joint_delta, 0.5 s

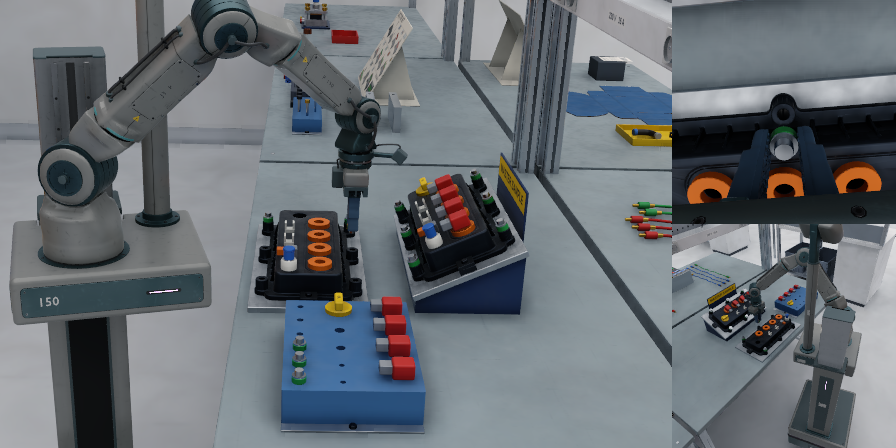R joints -64 40 37 99 -30 51 38, 55 523 100, 0 -1 -100, 97 -25 0, 20. Torso joints 556. Base. Camera 1747 -28 780, -89 27 -36, 28 96 3

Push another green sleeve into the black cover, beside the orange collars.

R493513492501492485507489 B500500500
